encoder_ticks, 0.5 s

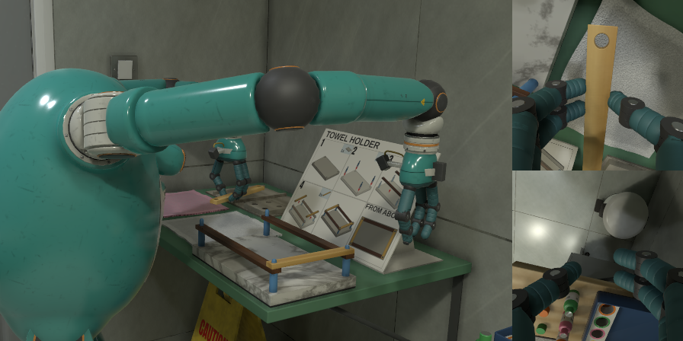R joints 95 75 -85 77 104 -86 -9, 524 -396 178, 1 0 -100, 87 50 1, 29, tips 0 -24 145, 12 23 146, -12 23 146. L joints 79 62 -63 125 90 -92 24, 360 166 120, 0 1 -100, -57 82 1, 16, tips 0 17 144, 12 -17 146, -12 -17 146. Torso joints 484. Base. Camera -116 -1298 507, 34 92 -21, 94 -34 3
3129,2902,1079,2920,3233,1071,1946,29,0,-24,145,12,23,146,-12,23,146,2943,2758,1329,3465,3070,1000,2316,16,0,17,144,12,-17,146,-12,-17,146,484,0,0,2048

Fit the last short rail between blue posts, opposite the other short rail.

3128,2901,1078,2920,3233,1071,1946,30,0,-24,145,12,23,146,-12,23,146,3028,2556,1312,3465,3081,960,2295,2,0,0,137,12,-2,141,-12,-4,141,484,0,0,2048
